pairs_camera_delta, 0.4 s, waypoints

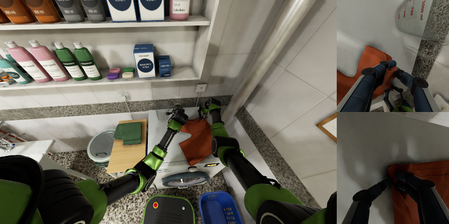R 291 44 998, 0 67 74, 38 68 -63, 8, tips 0 -11 145, 12 15 146, -12 14 146. L 76 32 870, 8 30 95, -8 -95 31, 0, tips 0 1 144, 12 -1 147, -12 -6 147. Base. Head 5 48. Camera 1666, 0 -67 -75

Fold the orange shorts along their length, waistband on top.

R: position x=+1 y=+6 z=+0 rotation rx=+0.0 ry=-0.1 rz=+0.1 grip=-8 thumb thumb_x=+0 thumb_y=+7 thumb_z=+0 index index_x=+0 index_y=-6 index_z=+1 middle middle_x=+0 middle_y=-7 middle_z=+0 | L: position x=+0 y=+0 z=+0 rotation rx=+0.0 ry=+0.0 rz=+0.1 grip=+1 thumb thumb_x=+0 thumb_y=-28 thumb_z=-20 index index_x=+0 index_y=+26 index_z=-16 middle middle_x=+0 middle_y=+27 middle_z=-16 | base forward=+0 left=+0 turn_left=+0.0
